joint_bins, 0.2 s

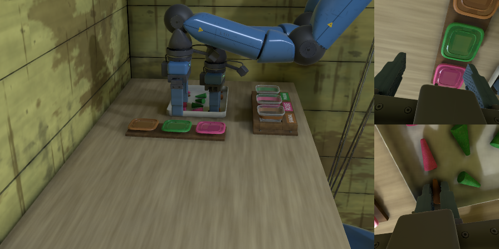R joints -27 23 72 0 -95 33, 519 9 20, 0 0 -100, -10 -99 0, 15. L joints 0 29 79 0 -107 0, 600 215 107, 0 0 -100, 0 -100 0, 94. Torso joints 729. Base. Camera 444 1363 520, 11 -92 -38, -99 -12 -1

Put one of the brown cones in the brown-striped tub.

123 123 153 128 107 130 38 128 128 129 128 128 128 255 128 128 128 128
